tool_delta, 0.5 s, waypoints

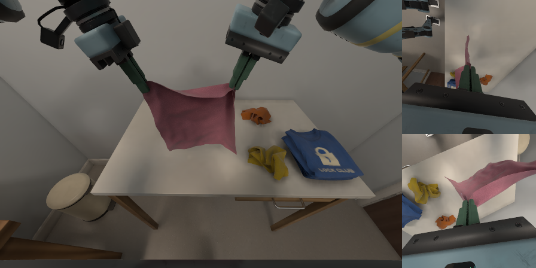R 81 140 303, -24 96 15, -96 -26 13, 2. L -136 150 304, 31 95 7, -2 -7 100, 2. Base. Head 0 46. Camera 1294, 0 72 70, 100 0 0

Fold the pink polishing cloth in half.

R503499502501501493501 L500498495499506501498 B500500500 E500500
